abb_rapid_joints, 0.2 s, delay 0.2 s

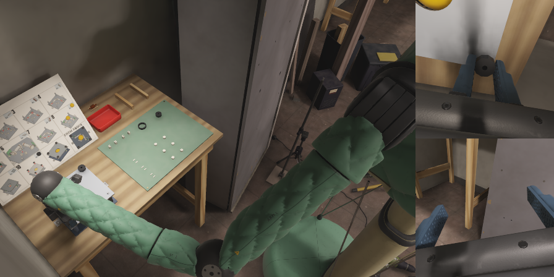R joints -44 21 -20 101 164 -29 -7, 243 -120 693, 80 58 -14, 59 -73 34, 110. L joints 10 47 16 75 41 -101 73, 622 857 947, -1 0 -100, -100 -8 1, 25. Torso joints 891. Base. Camera -17 894 1983, 44 -45 -78, -69 -72 3
T_ROB_R: MoveAbsJ [-44.1,20.7,-19.7,101.3,163.9,-29.3,-6.9], vmax, fine, tool0;
T_ROB_R: g_MoveTo 110.0;
T_ROB_L: MoveAbsJ [10.2,47.4,15.5,75.4,41.1,-100.8,72.8], vmax, fine, tool0;
T_ROB_L: g_MoveTo 25.0;
Set_torso [890.5];
Set_base [0.0,0.0,0.0];

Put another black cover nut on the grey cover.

T_ROB_L: MoveAbsJ [9.1,50.0,12.3,75.0,45.5,-98.2,54.1], vmax, fine, tool0;
T_ROB_L: g_MoveTo 0.0;
